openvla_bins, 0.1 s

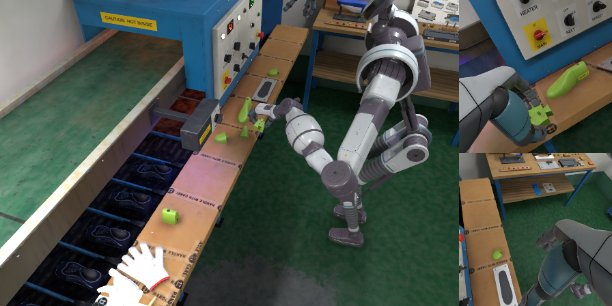R 347 -733 1962, -44 65 62, 82 0 57, 119, tips 21 -14 152, 30 130 154, 6 130 155. L 159 -157 1932, -14 52 85, 86 48 -16, 40, tips 22 -26 153, 30 -87 155, 6 -88 155. Base. Camera 1274, 0 -74 -67

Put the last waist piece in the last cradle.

128 128 128 128 128 128 255 128 128 128 128 128 128 128 128 128 132 116 142 127 128 127 55 128 128 128 128 128 128 128 128 128 128 128 128
